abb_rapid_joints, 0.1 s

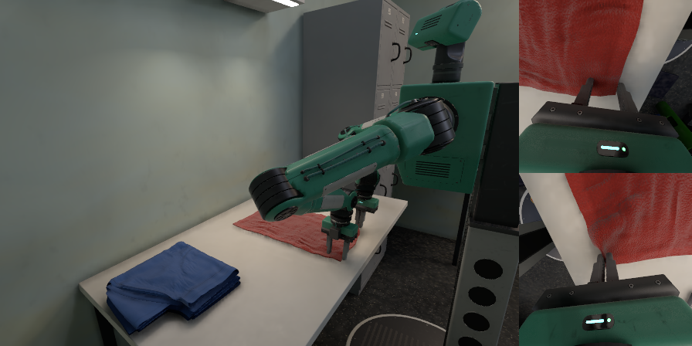R joints 69 16 -117 128 -130 81 34, 281 -20 33, 7 0 -100, 100 -6 7, 4. L joints 65 50 -118 136 39 -73 5, 291 201 16, 5 0 -100, -100 6 -5, 46. Torso joints 711. Base. Camera 0 1029 572, 57 -77 -29, -81 -58 -4
T_ROB_R: MoveAbsJ [69.5,15.6,-116.8,127.5,-129.6,80.8,34.3], vmax, fine, tool0;
T_ROB_R: g_MoveTo 4.4;
T_ROB_L: MoveAbsJ [65.3,50.5,-118.2,136.3,39.5,-72.9,5.3], vmax, fine, tool0;
T_ROB_L: g_MoveTo 45.8;
Set_torso [710.9];
Set_base [0.0,0.0,0.0];

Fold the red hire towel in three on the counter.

T_ROB_R: MoveAbsJ [69.5,15.6,-116.8,127.5,-129.7,80.9,34.4], vmax, fine, tool0;
T_ROB_R: g_MoveTo 0.8;
T_ROB_L: MoveAbsJ [65.1,50.4,-118.3,136.0,39.2,-72.7,5.4], vmax, fine, tool0;
T_ROB_L: g_MoveTo 46.0;
Set_base [-0.1,0.0,0.0];
